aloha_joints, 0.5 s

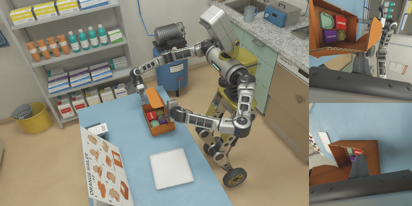R joints 70 32 -64 63 107 -77 -156, 566 -115 88, 0 67 -74, 0 -74 -67, 0. L joints 82 56 -84 98 -38 50 14, 471 94 195, 6 -91 -41, -14 -42 90, 0. Torso joints 399. Base. Camera 758 1111 1165, -16 -73 -66, -95 30 -11
[1.436, 0.985, -1.462, 1.717, -0.658, 0.865, 0.238, 0.00, 1.226, 0.558, -1.118, 1.099, 1.859, -1.339, -2.729, 0.00, 0.399, 0.000, 0.000, 0.000]

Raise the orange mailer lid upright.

[1.448, 1.103, -1.488, 1.920, -0.684, 0.782, 0.292, 0.00, 1.219, 0.552, -1.123, 1.087, 1.854, -1.336, -2.737, 0.04, 0.402, 0.000, 0.000, 0.000]
